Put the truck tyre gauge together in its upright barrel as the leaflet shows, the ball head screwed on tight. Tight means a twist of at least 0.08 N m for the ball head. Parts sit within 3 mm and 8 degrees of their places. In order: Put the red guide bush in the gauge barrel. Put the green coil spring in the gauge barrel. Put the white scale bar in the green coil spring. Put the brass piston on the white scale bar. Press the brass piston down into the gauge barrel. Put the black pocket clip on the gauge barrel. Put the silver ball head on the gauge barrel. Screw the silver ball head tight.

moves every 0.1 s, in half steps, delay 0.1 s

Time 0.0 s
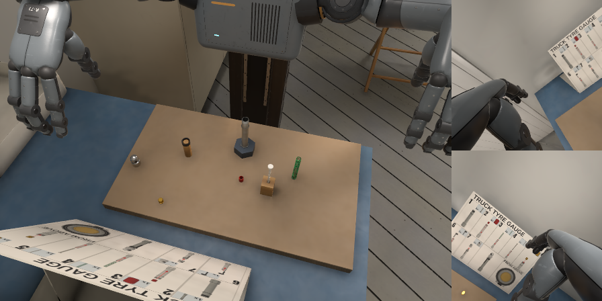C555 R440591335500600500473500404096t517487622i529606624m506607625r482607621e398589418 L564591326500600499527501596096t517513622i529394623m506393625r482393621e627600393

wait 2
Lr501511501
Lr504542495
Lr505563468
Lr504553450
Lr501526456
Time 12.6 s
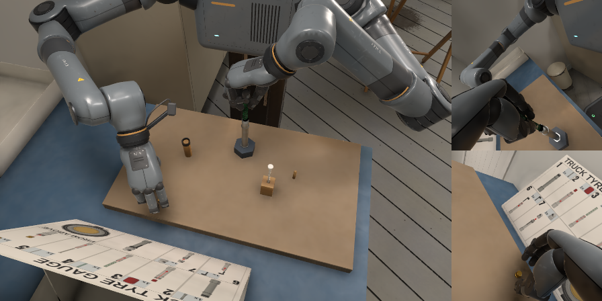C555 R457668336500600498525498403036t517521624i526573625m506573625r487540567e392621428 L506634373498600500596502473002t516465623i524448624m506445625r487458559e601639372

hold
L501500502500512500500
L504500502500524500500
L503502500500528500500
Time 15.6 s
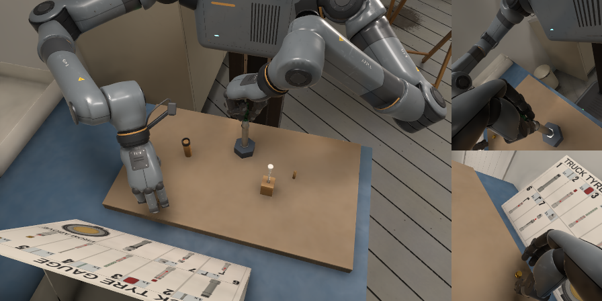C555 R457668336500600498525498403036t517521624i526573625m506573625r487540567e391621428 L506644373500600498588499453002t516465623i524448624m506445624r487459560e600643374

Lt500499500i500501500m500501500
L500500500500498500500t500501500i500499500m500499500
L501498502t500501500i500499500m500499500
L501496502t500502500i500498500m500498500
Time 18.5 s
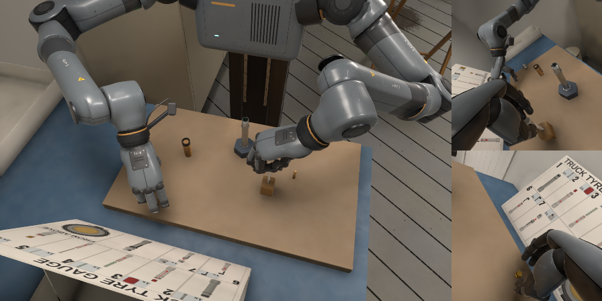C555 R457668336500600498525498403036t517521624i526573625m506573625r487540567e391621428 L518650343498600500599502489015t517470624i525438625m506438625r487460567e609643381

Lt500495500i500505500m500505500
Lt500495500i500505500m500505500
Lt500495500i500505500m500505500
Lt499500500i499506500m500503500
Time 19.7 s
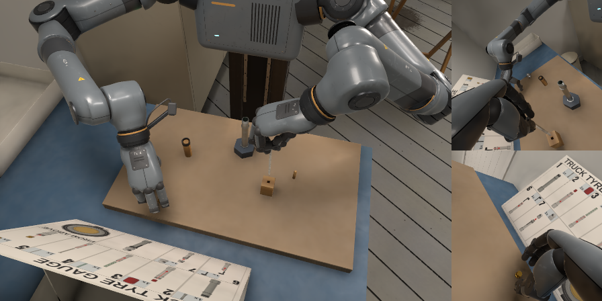C555 R457668336500600498525498403036t517521624i526573625m506573625r487540567e391621428 L517633346498600500599502483002t517463623i524445625m506445625r487460562e606637375

L471438569500526500500
L468444578500526500500
L468454581502526499500r500499498
L471470571502524499500
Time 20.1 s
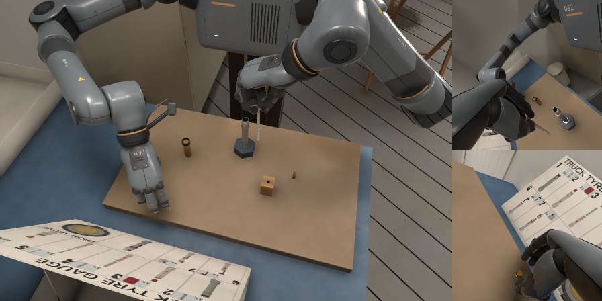C555 R457668336500600498525498403036t517521624i526573625m506573625r487540567e391621428 L511620361498600499593501464002t517463623i524445625m506445625r487460560e599631367

L474484559501520502500
L484502539501512502500
L492512523
L497510510
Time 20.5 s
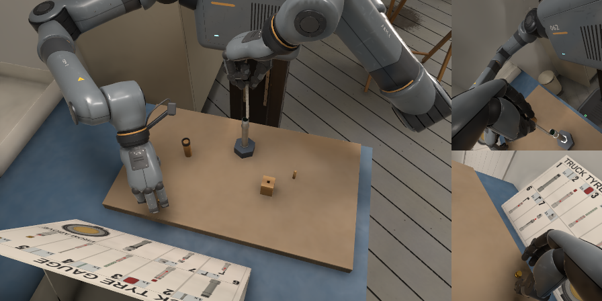C555 R457668336500600498525498403036t517521624i526573625m506573625r487540567e391621428 L506618372499600500588501453002t517463623i524445625m506445625r487459558e593629363

hold
hold
L500500500
hold
L503500498504500505500
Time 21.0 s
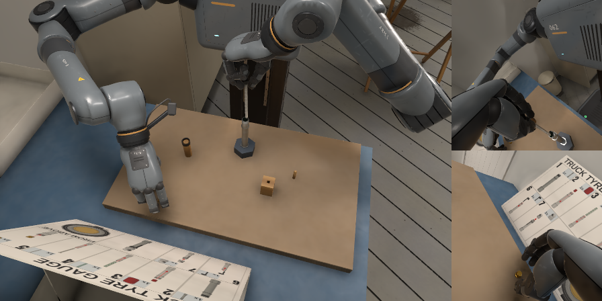C555 R457668336500600498525498403036t517521624i526573625m506573625r487540567e391621428 L506619373498600500588502453002t517463623i524445625m506445625r487459558e593630364

L504502495508500507500
L502504496506500505500
L500506497
L500508500
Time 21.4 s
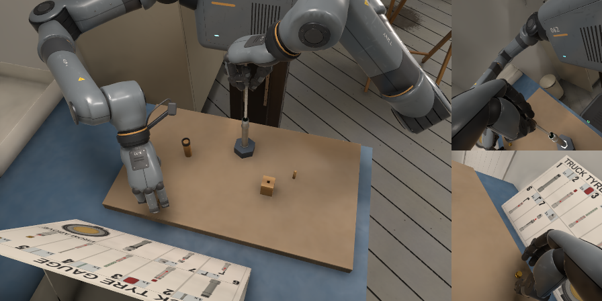C555 R457668336500600498525498403036t517521624i526573625m506573625r487540567e391621428 L506620372494600504588507453002t517463623i524445625m506445625r487459558e594632365

L498508501
L500512500
L500518500
L500526500
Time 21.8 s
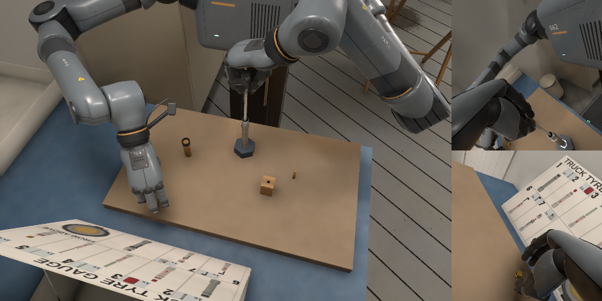C555 R457668336500600498525498403036t517521624i526573625m506573625r487540567e391621428 L506622372494600504588507453002t517463623i524445625m506445625r487459558e595633366

L501532502
L501538502
L500542500
L500544500
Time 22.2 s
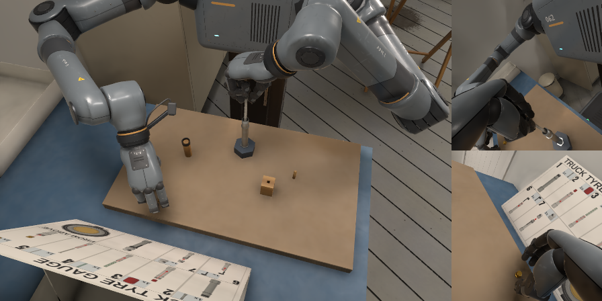C555 R457668336500600498525498403036t517521624i526573625m506573625r487540567e391621428 L506629372495600504588507454002t517463623i524445625m506445625r487459558e597637369

L500544500
L500542500
L500538500
L500530500
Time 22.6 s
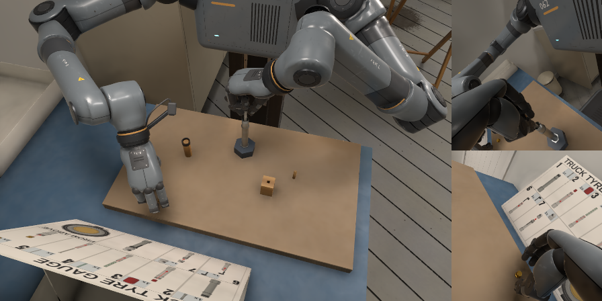C555 R457668336500600498525498403036t517521624i526573625m506573625r487540567e391621428 L506639372495600504588507454002t517463623i524445625m506445625r487459558e600642373

L501522502
L500514500
L500508500e498508504
Le497506502
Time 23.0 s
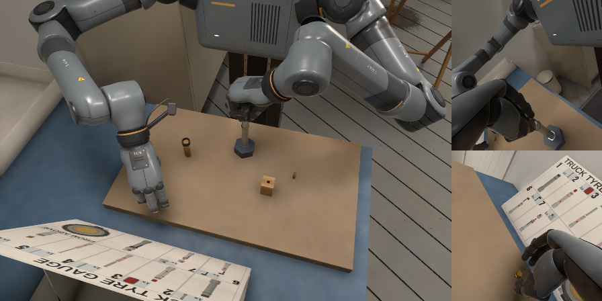C555 R457668336500600498525498403036t517521624i526573625m506573625r487540567e391621428 L506643372495600504588507453002t517463623i524445625m506445625r487459558e601644375

hold
hold
hold
R500512500t500506500i500495500m500495500 Lt500497499i500502499m500502499
R502522499 L500500500t499500500i500501500m500501500
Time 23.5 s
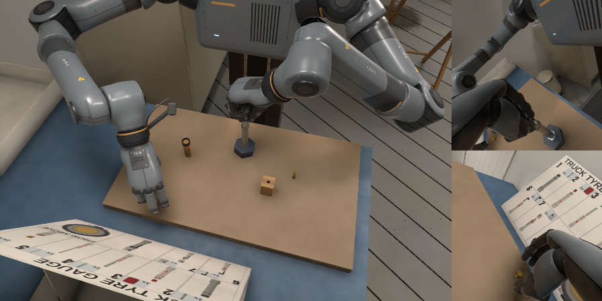C555 R457668336500600498525498403036t517521624i526573625m506573625r487540567e391621428 L506644372495600504588507453002t517463623i524445625m506445625r487459558e601645376

R502522499t500506500i499495500m500495500 Lt500501500i500499500m500499500
R500518500t500505500i499495500m500495500 Lt500501500i500498500m500498500
R500512500t500504500i499495500m500495500 Lt500502500i500497500m500497500
Rt500504500i499494500m500495500 Lt500503500i500497500m500497500
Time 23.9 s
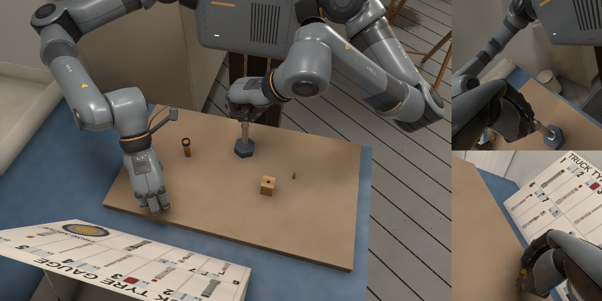C555 R457673336500600498525498403023t517527624i525567625m506567625r487540567e392623428 L506644372495600504588507453005t517465624i524444625m506444625r487459558e601645376

Rt500504500i499494500m500495500 Lt500508500i501490500m500490500r500501503
R500500500t500504500i499494500m500495500 Lt500509500i501490500m500490500r500501506
Rt500504500i499494500m500495500 Lt500506500
Rt500505500i499494500m500495500 Lr500500505
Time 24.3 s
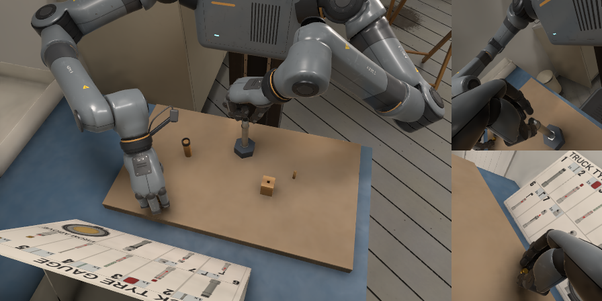C555 R457673336500600498525498403012t517532624i525560625m506561625r487540567e392623428 L506644372495600504588507453020t517472624i525435625m506435625r487460561e601645376

Rt500505500i499494500m500495500 Lr500500503
Rt500503500m500495500
Rt500503499i500497499m500498499 Lr500500501
Rt501507497i500496498m500497498r500500498 Lr500500501
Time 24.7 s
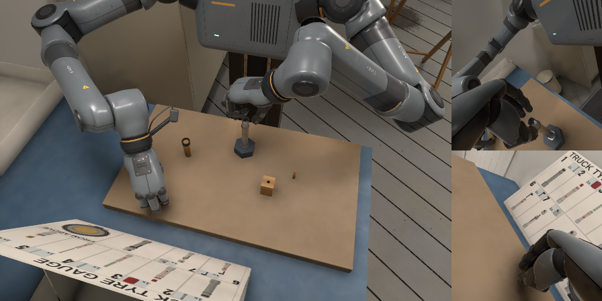C555 R457673336500600498525498403004t517535624i524555626m506556625r487540567e392623428 L506644372495600504588507453026t517474624i525432625m506432625r487460566e601645376

Rt501508497m500498498r500500497
Rt501509497i500495498m500496498
Rt501508498r500500497
hold
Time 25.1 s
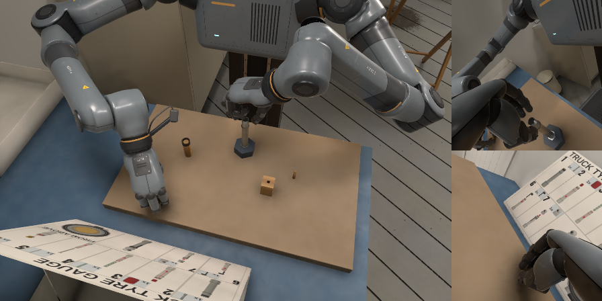C555 R457673336500600498525498403003t517536623i524554625m506556625r487541564e392623428 L506644372495600504588507453026t517475624i525432625m506432625r487460567e601645376

R501498502i500496499m500495498r500500497 L500498500t500502500i500498500m500498500
R506486505500498500500 L500490500500494500500t500508500i501493500m500493500
R517472513500494500500r500500497 L503480498500486500500t500509500i501491500m500491500
R537454527500490500500 L514478492499476498500
